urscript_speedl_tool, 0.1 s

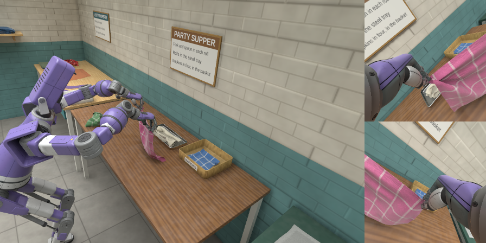R -139 663 1152, 26 96 11, 84 -28 46, 0, tips 12 41 125, 19 50 125, 4 53 127, -12 47 121. L -246 662 1415, 26 96 11, -92 29 -27, 0, tips 14 -49 123, 22 -53 126, 3 -47 125, -13 -47 121. Base. Camera 937, 3 46 89, 100 -7 0

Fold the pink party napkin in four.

speedl(in_tool([0.014, -0.105, 0.023, 0.04, 0.01, 0.00]), a=5) # right
rq_move(255) # right
set_thumb([0.000, 0.000, 0.000]) # right
set_index([0.000, 0.000, 0.000]) # right
set_middle([0.000, 0.000, 0.000]) # right
set_ring([0.000, 0.000, 0.000]) # right
speedl(in_tool([0.010, 0.106, 0.023, -0.06, 0.03, -0.01]), a=5) # left
rq_move(255) # left
set_thumb([0.000, 0.000, 0.000]) # left
set_index([0.000, 0.000, 0.000]) # left
set_middle([0.000, 0.000, 0.000]) # left
set_ring([0.000, 0.000, 0.000]) # left
set_base([0.000, 0.000, 0.00])
